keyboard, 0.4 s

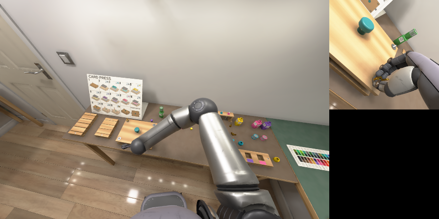R -100 625 286, -1 100 0, 22 0 98, 7, tips 13 29 104, 19 46 103, 5 51 105, -8 34 50. Base. Head -5 49. Camera 1492, 0 75 66, 100 0 0

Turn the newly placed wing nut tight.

> d2 w2 e38 z2 thumb 0 -7 3 index 1 3 1 middle 1 3 1 ring 0 1 -2
